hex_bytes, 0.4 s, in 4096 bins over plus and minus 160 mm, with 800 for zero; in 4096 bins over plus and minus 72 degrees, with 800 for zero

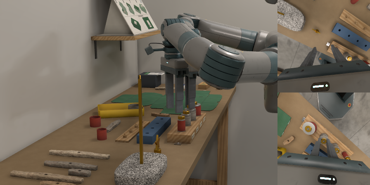R 192 396 1764, 0 100 0, 24 0 -97, 25. L 112 347 1517, 0 100 0, -33 0 95, 65. Base. Camera 1290, 0 19 98, 100 2 0

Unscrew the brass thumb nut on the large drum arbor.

7F67FC7FE7FA7F92DFFF68008008008008008007E4800800800
